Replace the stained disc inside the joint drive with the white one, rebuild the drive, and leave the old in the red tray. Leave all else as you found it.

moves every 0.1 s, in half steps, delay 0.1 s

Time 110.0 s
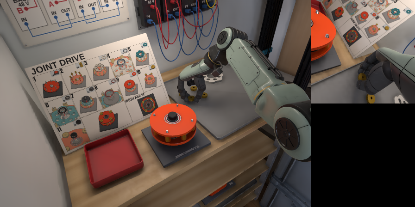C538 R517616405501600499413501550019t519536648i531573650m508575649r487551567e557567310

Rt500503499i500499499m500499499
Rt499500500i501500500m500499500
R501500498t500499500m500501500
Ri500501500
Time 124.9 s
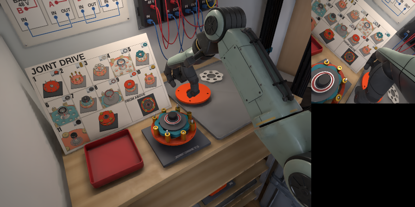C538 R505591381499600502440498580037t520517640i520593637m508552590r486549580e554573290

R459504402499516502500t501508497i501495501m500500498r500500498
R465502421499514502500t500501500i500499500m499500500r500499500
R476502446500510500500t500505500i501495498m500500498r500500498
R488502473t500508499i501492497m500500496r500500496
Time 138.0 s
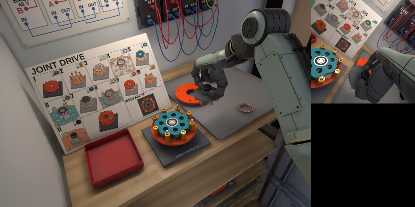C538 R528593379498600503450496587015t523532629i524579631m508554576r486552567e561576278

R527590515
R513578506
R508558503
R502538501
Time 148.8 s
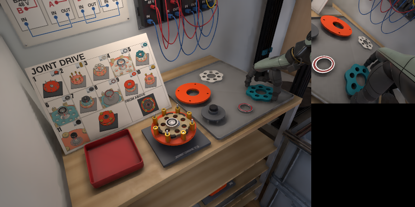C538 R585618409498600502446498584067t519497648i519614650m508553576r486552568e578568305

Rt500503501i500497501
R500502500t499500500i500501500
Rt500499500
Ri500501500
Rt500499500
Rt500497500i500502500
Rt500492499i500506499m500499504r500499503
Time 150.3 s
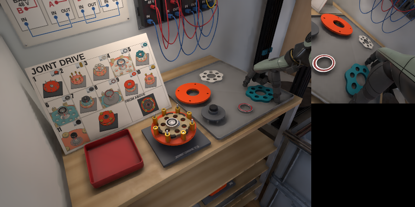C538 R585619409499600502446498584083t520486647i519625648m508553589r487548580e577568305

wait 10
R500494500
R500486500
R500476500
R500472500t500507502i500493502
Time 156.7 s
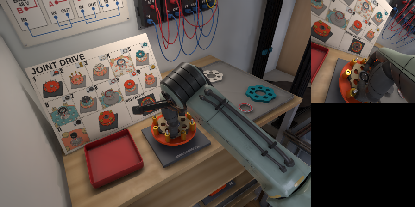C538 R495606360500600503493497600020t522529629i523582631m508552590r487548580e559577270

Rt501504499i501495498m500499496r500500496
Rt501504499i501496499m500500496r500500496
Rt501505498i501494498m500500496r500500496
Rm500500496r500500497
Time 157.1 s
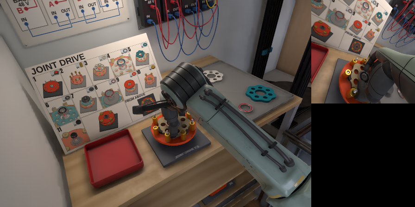C538 R496606360500600503493497600019t522529629i523582631m508552586r487548576e559577270

Rm500500496r500500497
Rm500500496r500501497
hold
R500494500m500500496r500501497
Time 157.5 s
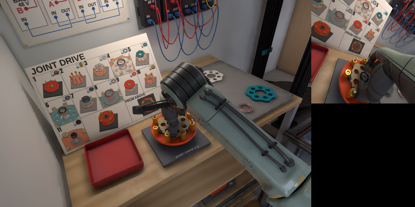C538 R496606360500600503493497600019t522529629i523582631m508552581r487549572e559577270

R500488500
R500478500m500501497r500501498
R500470500
R500464500t499504498m500502499r500502499
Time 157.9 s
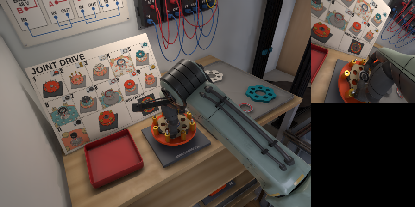C538 R496604360500600503493497600019t523529629i523582631m508553577r487550569e559577270

R505462504
R527468522
R552478541
R573490554
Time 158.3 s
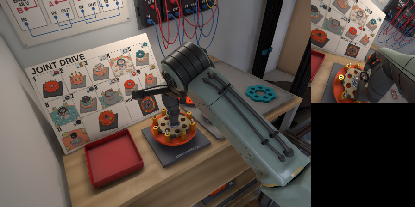C538 R498596362500600503493497600020t523529629i523582631m508554576r487552568e557576272

R585496562
R588502565
R588506565
R586514565
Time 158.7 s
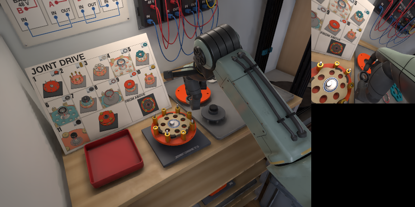C538 R516595375499600502493497600020t523529629i523582631m508554576r487552568e558576275

R584524564
R584530564
R583532561
R583534561
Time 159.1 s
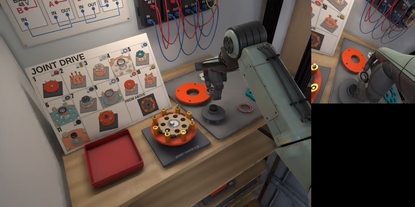C538 R534600389499600502493498600020t523529629i523582631m508554576r487552568e559576281

R581536561
R575546559
R567556552
R544558534
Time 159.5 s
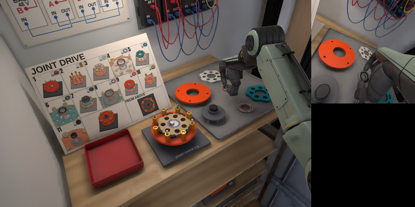C538 R552608403499600502493498600020t523529629i523582631m508554576r487552568e562574289

R520552515
R506540502
R500526500
R498516499
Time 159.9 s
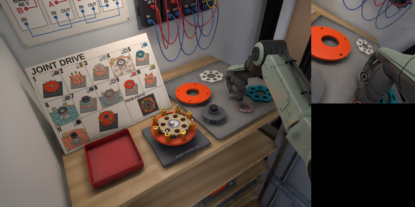C538 R559619408499600503493497600020t522529629i523582631m508554576r487552568e564574291

R498510499t500503499i501495499
Rt500501500i500498500
Rt500499500i500501500
hold
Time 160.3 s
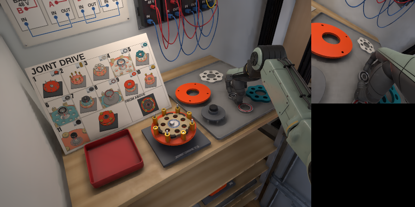C538 R559622408500600503493497600020t522529629i523582631m508554576r487552568e564574291

Rt500498500i500502500
Rt500496500i499504500m500499505r500498504
Rt499495500i499506500m500498509r500499506
Ri499505499m500498509r500499506
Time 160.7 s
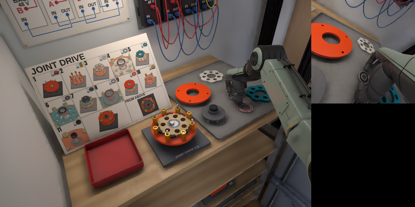C538 R559622408500600503493497600025t522525629i522585631m508554579r487551570e564574290

Rm500500507r500499506
Rm500500505r500498505
Rr500499504
Rm500500502
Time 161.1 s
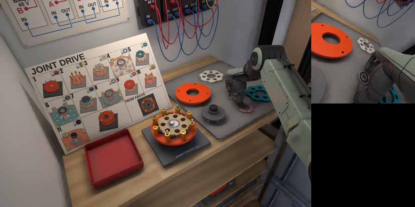C538 R559622408500600503493497600029t521523629i522589630m508552588r487549578e564574290

Rr500500501
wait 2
R500494500
R500488500
R500480500
R500476500
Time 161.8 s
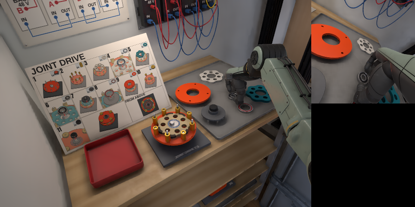C538 R559621408500600503493497600029t521523629i522589630m508553589r487549579e564574291

R500470500
R500466500t499498503i499502503
R500470500t497495509i498506509
R500478500t497492513i498508513
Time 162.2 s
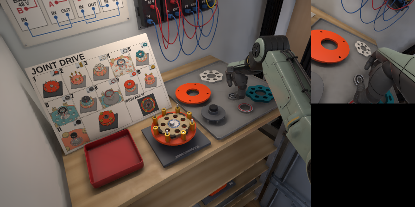C538 R559614408500600503493497600030t521522630i522590631m508553589r487549579e564573291

R500476500t499492514i499506515
R496470499500498500500t503491510i500509510
R485470489500488500500t503491506i500510505
R472476478500478500500t502488502i500511501
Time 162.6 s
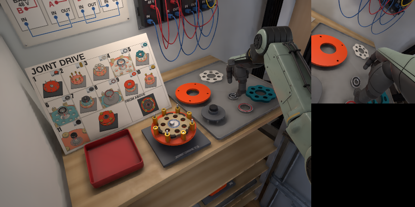C538 R558608408500600503493497600046t520512646i520601649m508553589r487549579e564573292

R461478470498470499500t501488500i500510500
R454476466498466499500t500487500i500510500
R455474464500464500500t498489499i500510499
R455474464499464502500t498491499i500509499
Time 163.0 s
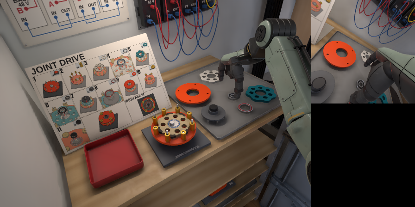C538 R550603401500600503472497596069t522496649i519616650m508553589r487549579e563574290

R453474463497464501500
R453474465498464499500
R453474465497464501500
R453474465497464501500
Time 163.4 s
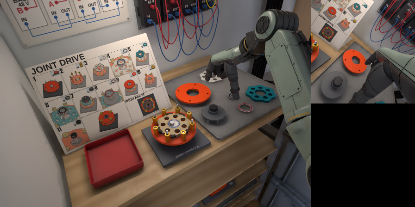C538 R540597393499600503447497585082t520487648i519624649m508553589r487549579e562574289

R453478465499464502500
R453484463497464501500
R451488463498464499500
R449492464498464499500
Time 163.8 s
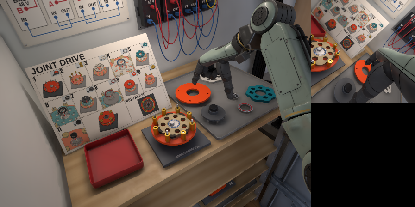C538 R530592385499600502426497567082t520487648i520624649m508553589r487549579e561574290

R449496462497466501500
R450500460497466501500
R450502460499464502500
R448502461499464502500
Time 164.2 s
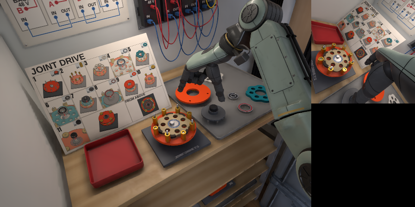C538 R519591377499600502411498545082t520487648i520624649m508553589r487549579e559574291

R449502462497464501500
R449502462498464499500
R449502462498466499500
R451502463497466501500
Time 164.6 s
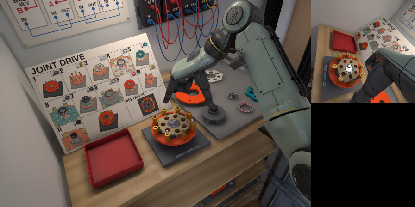C538 R508592368498600501402498519082t520487648i520624649m508553589r487549579e557573292

R460500470499472502500
R472500478499480502500
R485500489
R495500496500496500500
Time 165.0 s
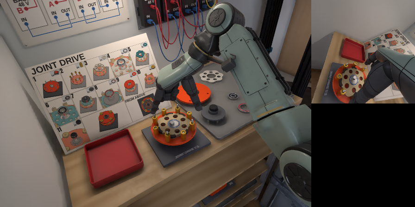C538 R499592361498600500400498498082t520487648i520624649m508553589r487549579e554573293

hold
hold
R500516500497502501500
R500534500
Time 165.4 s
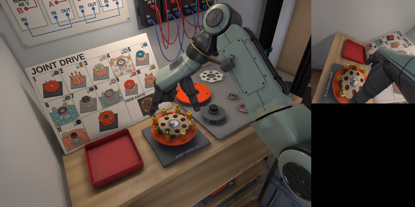C538 R498592361498600500400498496082t520487648i520624649m508553589r487549579e554572294

R500540500
R500538500
R500534500
R500530500
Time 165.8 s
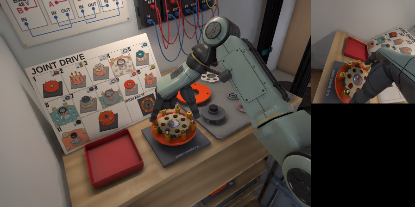C538 R498600361498600499400498497082t520487648i520624649m508553589r487549579e555573291

R500522500
R500514500
R500508500
hold
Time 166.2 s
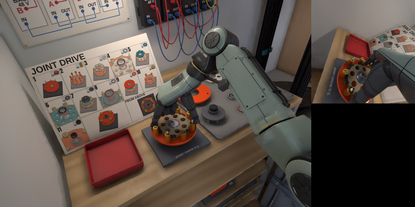C538 R498605361498600499400498497082t520487648i520624649m508553589r487549579e555574290

hold
Rt500501501i500498501
Rt500504501i500495501
hold
Rt500506501i500495500
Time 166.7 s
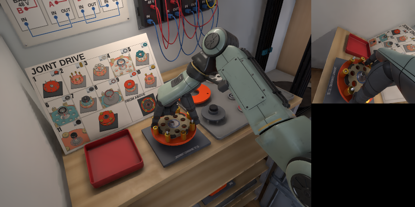C538 R498605361498600499400498497080t520488648i520621650m508553589r487549579e555574289

Ri500495500
Ri500495500
Ri500494500
Ri500498500
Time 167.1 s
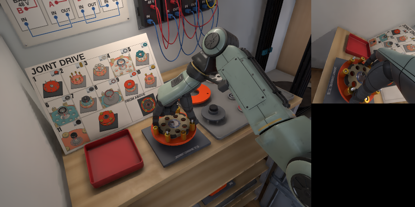C538 R498605361498600499400498497073t520491648i520614650m508553589r487549579e555574289

Rt500499500i500498500
Rt500505501i500493501m500500498r500500499
Rt500510503i500488502m500500496r500500496
Rt500512503i500487502
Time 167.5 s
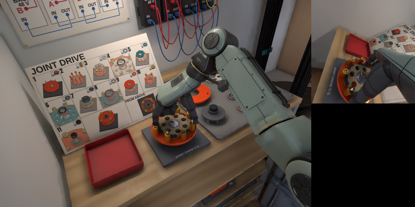C538 R498605361498600499400498497072t519492649i520612650m508553589r487549579e555574289

Rt500513503i500486501m500500496r500500496
Ri501486500m500500496r500500497
Rm500500496r500500497
Rm500500496r500501497
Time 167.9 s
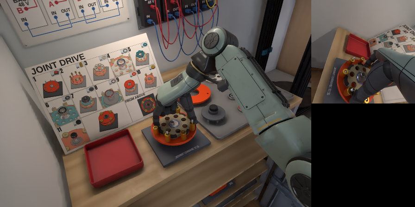C538 R498605361498600500400498497070t519493649i519610650m508553583r487549574e555574290

hold
R502500501m500500496r500501497
R502494501
R502486501m500501497r500501497
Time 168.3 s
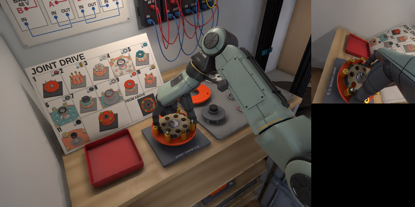C538 R498605361498600500400498497069t519493649i520611650m508553579r487550571e555574290

R502472501
R501462498
R503456499r500501499
R499452497t500503500i500488501
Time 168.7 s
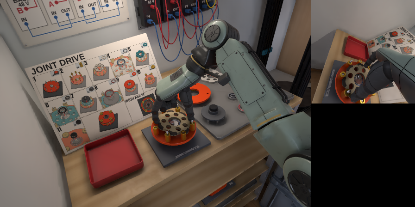C538 R497599361498600500400498497057t519504652i520607650m508554576r487551568e555573291

R477462492500506500500t500503499
R473482491t500503499i500492500
R485496493t500504499i500495499
Rt500486498i500506499m500500503r500499503
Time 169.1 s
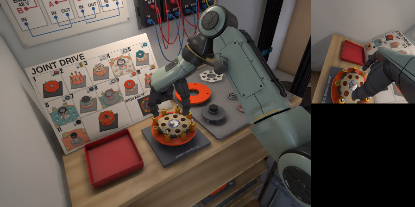C538 R494592360498600500400498499047t520508651i520595651m508554576r487552567e553573293

Rt500489498i500505493m500499514r500497513
Rt500494498i500502491r500497512
Rt500500499i500498492
Rt500502500i501497492
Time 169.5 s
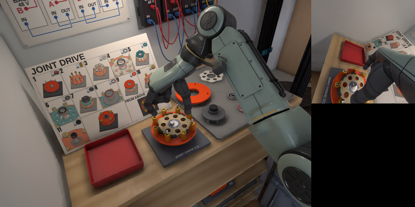C538 R494592359498600500400498499056t520499649i520596644m508552588r487548578e553573292

Rt500504500i501496492
Ri501496492
Rt500504500i501496494
Rt500504500i501496497
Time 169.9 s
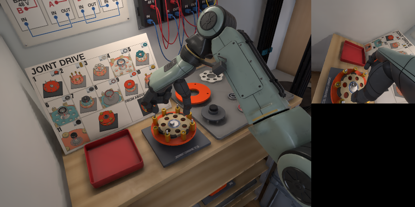C538 R494592359498600500400498499050t520503649i521591634m508553590r487548580e553573292

Rt500504500i501496499
Rt500506500i501495500
Rt500507496i501495500
Rt500508490i500495500
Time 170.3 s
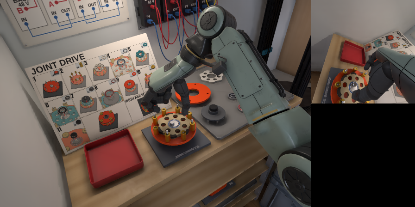C538 R494592359498600500400498499042t520508649i523586631m508553590r487548580e553573292

Rt500506489i500495500
Rt501505489i501495500
Rt501505491i500495500
Rt502505492i501495500
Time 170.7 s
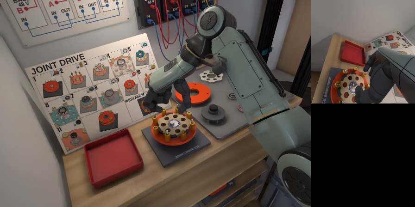C538 R494592359498600500400498499029t520518637i523579631m508553590r487548580e553573292

Rt501505495i500495500
Rt501504497i501495500
Rt500503499i500495500
Rt500504500i500495500
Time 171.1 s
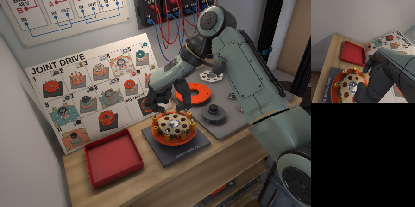C538 R494592359498600500400498499019t522525629i524573631m508553590r487548580e553573292

Rt500505500i500495500
Rt500505500i501495500
Rt500505500i501495500
Rt500505500i501495500
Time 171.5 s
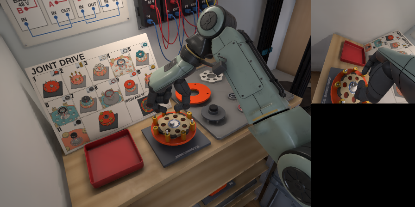C538 R494592359498600500400498499010t522530629i525567631m508553590r487548580e553573292

Rt500505500
Rt500505500
Rt500505500
R504500501t500505500i499509500
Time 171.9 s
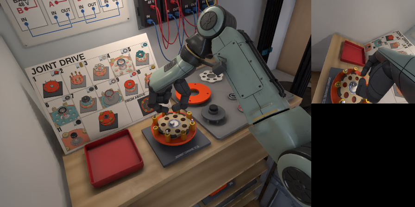C538 R494592359498600500400498499002t522537629i526562631m508553590r487548580e553573292

R517500506500496500500t500500499i498512500
R527500509501494498500t500495500i498514500
R518500508t500491500i498512499
Rt500489501i499511500
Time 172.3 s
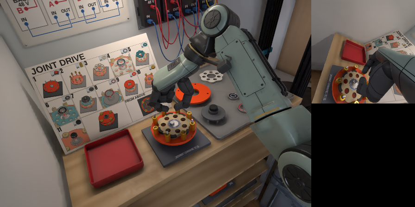C538 R497592360498600500400498497006t522538629i524574631m508553590r487548580e553573293

Rt500489501i499511500
Rt499489503i498510503
Rt496489508i497510508
Rt496490513i497510513
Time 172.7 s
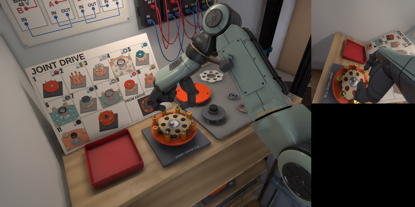C538 R498592361499600500400499497027t522524630i522588632m508553590r487548580e554572294

Rt499491514i499509515
Rt502491510i500510510
Rt502489506i500509505
Rt502489502i500510501
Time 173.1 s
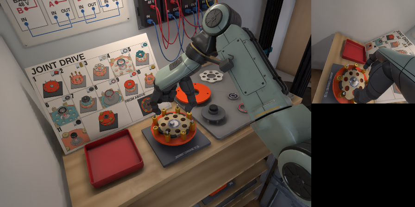C538 R498592361499600500400499497048t520511647i519603649m508553590r487548580e554572294

Rt501488501i500510500
Rt500489500i500510500
Rt498489499i500510499
Rt498491498i500508498
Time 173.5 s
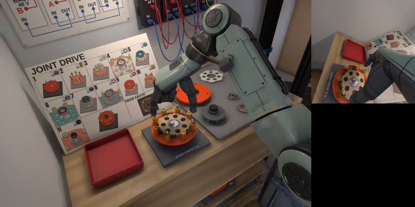C538 R498592361499600500400499497070t521496649i519617650m508553590r487548580e554572294

hold
hold
Rt500499500
hold
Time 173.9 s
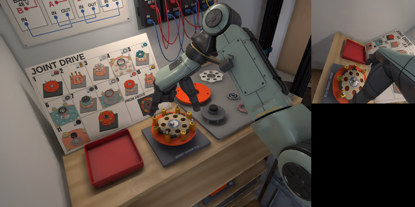C538 R498592361499600500400499497082t519487647i519623649m508553590r487548580e554572294

hold
R500502500
R503516499500496500500
R503530499499494502500
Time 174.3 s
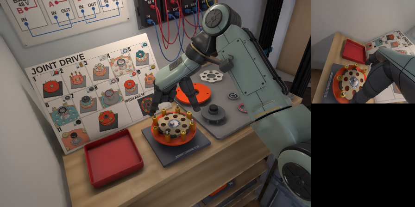C538 R498592361499600500400499496082t519487647i519623649m508553590r487548580e554572294

R502538501
R500538500
R500534500
R500530500
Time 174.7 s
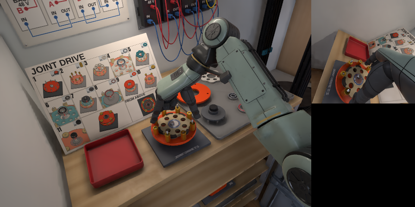C538 R498601361498600499400498494082t519487647i519623649m508553590r487548580e555573292

R500522500
R500514500
R501506498
R501502498
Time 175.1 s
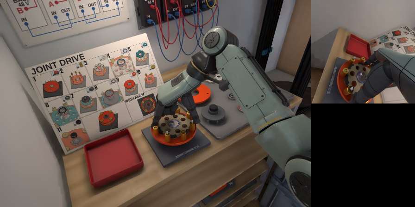C538 R498605361498600500400498494082t519487647i519623649m508553590r487548580e555574290

hold
Rt500502501i500498501
Rt500505501i500494501
hold
Rt500506501i500495500
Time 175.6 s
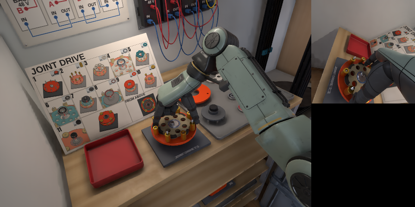C538 R498605361498600500400498494077t519490648i519618650m508553590r487548580e555574290

Rt500507501i500496500
Ri500496500
Rt500503500i500501500
Rt500505501i500496501m500500499r500500499
Rt500510502i500490502m500499496r500500497
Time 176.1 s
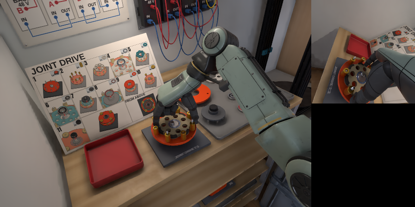C538 R498605361498600500400498494071t519494648i519615650m508553590r487548580e555574290

Rt501513502i501486501r500500496
Ri501487501m500500496r500500496
Rt500513502m500500496r500500497
Rm500500496r500500497
